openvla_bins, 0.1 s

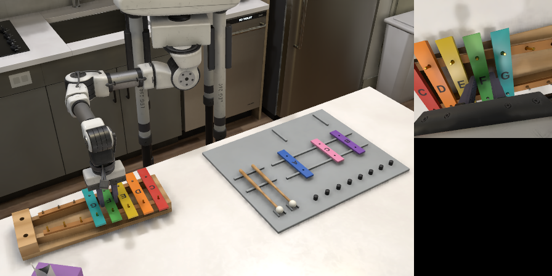R -293 185 1414, 0 82 58, -90 25 -35, 29. Base. Camera 1041, 0 -81 -59

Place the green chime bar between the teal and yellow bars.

128 128 128 128 128 128 103 128 128 128
